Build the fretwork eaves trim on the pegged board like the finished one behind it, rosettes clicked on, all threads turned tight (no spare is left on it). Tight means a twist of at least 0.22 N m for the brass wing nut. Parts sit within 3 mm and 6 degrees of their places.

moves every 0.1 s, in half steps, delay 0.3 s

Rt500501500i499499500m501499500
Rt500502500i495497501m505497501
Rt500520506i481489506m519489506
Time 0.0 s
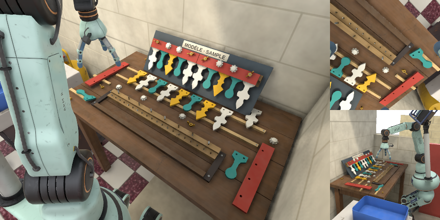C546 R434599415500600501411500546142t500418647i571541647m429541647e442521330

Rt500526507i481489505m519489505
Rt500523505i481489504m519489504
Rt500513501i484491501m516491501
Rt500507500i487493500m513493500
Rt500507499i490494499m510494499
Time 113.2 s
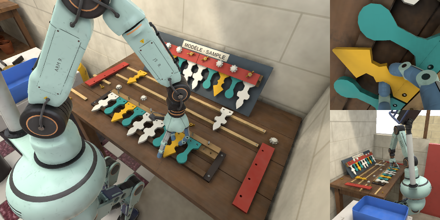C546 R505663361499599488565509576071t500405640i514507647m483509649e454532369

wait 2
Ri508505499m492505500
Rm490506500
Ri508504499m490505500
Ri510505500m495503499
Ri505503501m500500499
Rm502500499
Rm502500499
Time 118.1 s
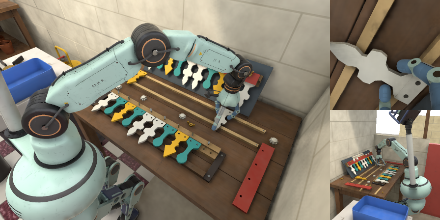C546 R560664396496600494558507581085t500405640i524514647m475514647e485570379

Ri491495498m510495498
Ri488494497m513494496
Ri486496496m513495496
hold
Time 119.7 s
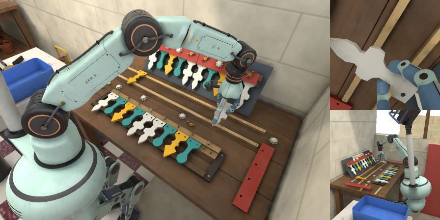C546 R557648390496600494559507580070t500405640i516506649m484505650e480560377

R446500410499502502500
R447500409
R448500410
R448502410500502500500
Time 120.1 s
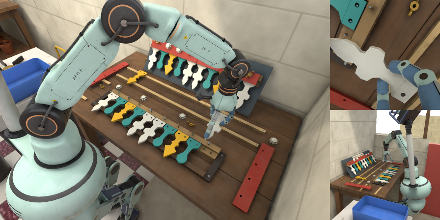C546 R544647368496600494560507580070t500405640i516506649m484505650e470544367

R451510414
R460532432
R474554457499500502500
R488554479
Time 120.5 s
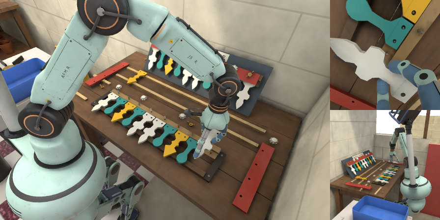C546 R534647350496600495560506579070t500405640i516506649m484505650e465538362

R497540493
R498522499
hold
hold
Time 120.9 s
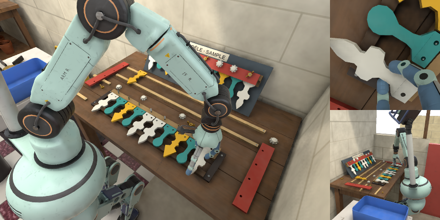C546 R529658342496600495560507580070t500405640i516506649m484505650e466539358

hold
R503506502498498503500
R505512503495496504500
R505518503
R502516501
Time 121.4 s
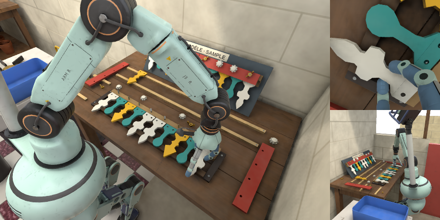C546 R529659342496600494560507579070t500405640i516506649m484505650e468540358

R500510500
hold
hold
Ri507504500m493504500
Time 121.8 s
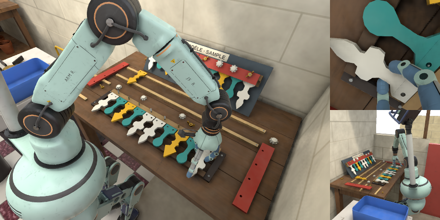C546 R529662342494600492559510580070t500405640i516506649m484505650e470542358

Ri508505499m492505499
hold
Ri508506499m492506499
Ri504504499m496504499
Ri501503499m499503499
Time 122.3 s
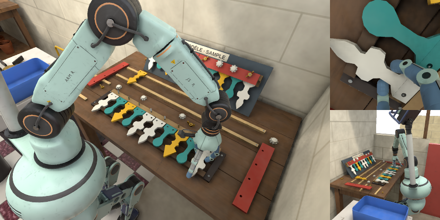C546 R529663343494600492559510580076t500405640i520508649m480508649e470542358

Rm501502499
Ri499501499
hold
hold
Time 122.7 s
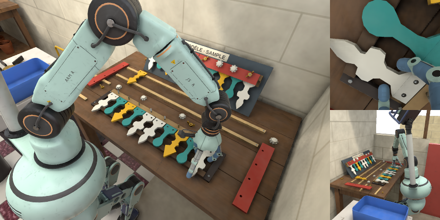C546 R529663343494600492559510580085t500405640i525514647m475513647e470543358

R500484500t500523506i518511499m482511499
R503468500500498500500t500525506i518511500
R511468498502488501500t500523504
R526476494502474501500t500522501
R551490487503450500500t500521500m498501500
R574498481504426498500t500508500i497498500m503498500
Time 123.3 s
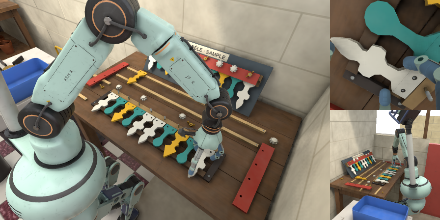C546 R530659342494600492558510581091t500423646i536521647m464521647e469541359

R591502476507410497500t500512499i484491497m516491497
R600502473508402499500t500504500i501500500m499500500
R603502472508398499500t500504500
R603502472507398500500
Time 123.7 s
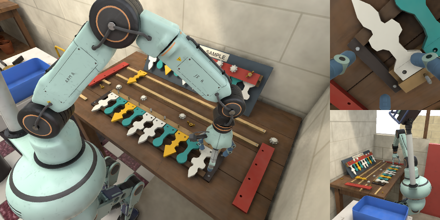C546 R540656340497600492525508597084t500446647i542524647m458524646e472545356

R592502477506408502500
R576504483504424501500
R551508487503448500500
R525514493501474498500
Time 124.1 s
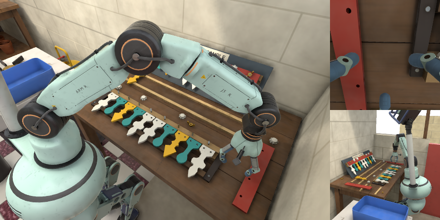C546 R562656334500600498452502588080t500451647i541523647m459523646e484559350

R510510497501490498500
hold
hold
hold
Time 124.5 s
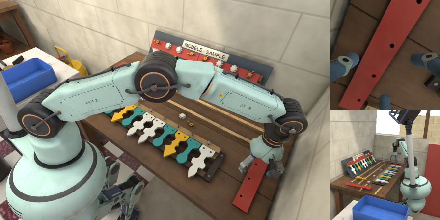C546 R574658331499600500421500561082t500451647i542524647m458524646e492574345

R500508500
R501520498
R501530498
R501536498
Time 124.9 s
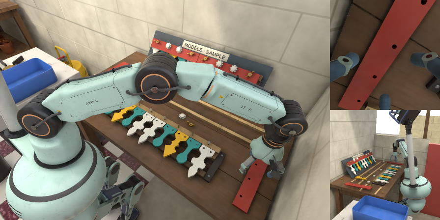C546 R574658331500600500420500560082t500451647i542524647m458524646e492574345

R501530498
R500522500
R500512500
hold
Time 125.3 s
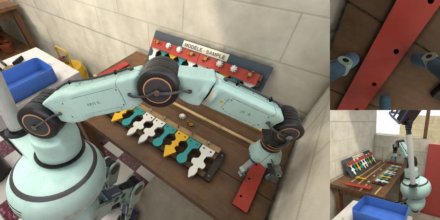C546 R575664331500600500420500561082t500451647i542524647m458524646e493577345

hold
R500504500m500501500
R500506500
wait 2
Rt500505500i496498500m504498500
hold
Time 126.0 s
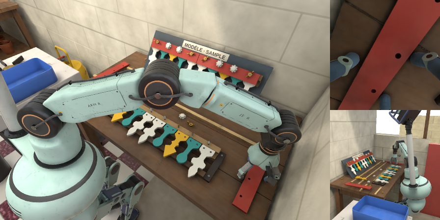C546 R575667331500600500420500561082t500451647i542524647m458524646e494579345

hold
Rt500505500i496498500m504497500
Rt500505500i496497500m504497500
Rt500505499i496497500m504498500
Rt500505499i496498500m504498500
Rt500505500i496498500m504498500
Rt500500501
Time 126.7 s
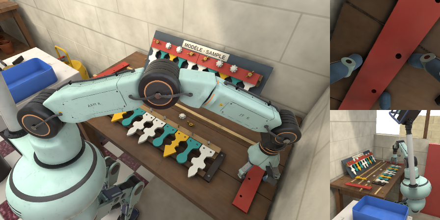C546 R575667331500600500420500561073t500456647i539523646m462521646e494578345

Rt500501500i497499500m503499500
Rt500505499i494496499m506496499
R500508500i494496499
R500498500t500507499i493495499m506495499
R498484499m505495499
R497456500500502500500t500508498i497496499
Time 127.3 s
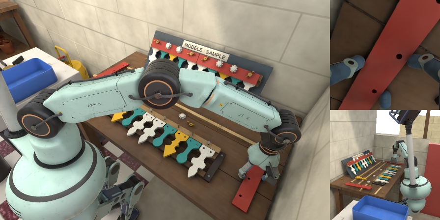C546 R575667331500600500420500561067t500459647i537521646m465521646e494578345

R492430504500506500500
R479428512500514500500t500507499i499496500m502495500
R463446521500524500500
R454470527499532502500
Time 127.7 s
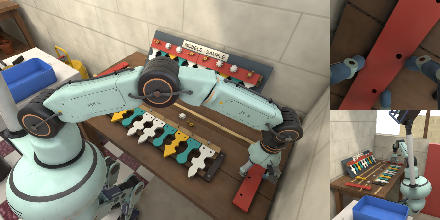C546 R574663331500600500421500561062t500460647i533520646m468520646e493576345

R450488529500536503500i499495500m502494499
R450498529502536501500
R449500530500536500500
R449498530500536500500
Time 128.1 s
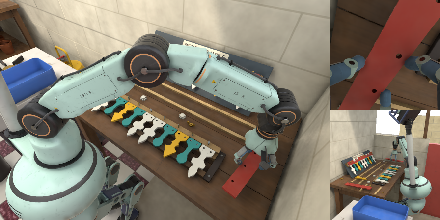C546 R567651335500600500432500574062t500460647i533520646m468520647e486562349

R449498530500536503500
R449500530500534503500
R450500529500534500500
R450498529500536500500
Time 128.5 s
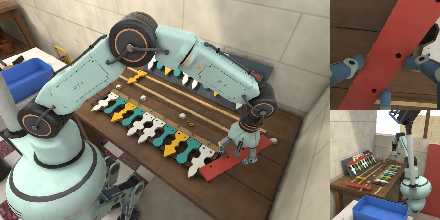C546 R556651341500600500455500589062t500459647i533520647m468519646e479552353

R448498529502536501500
R450500529502534501500
R450500529499534502500
R449498528499536502500
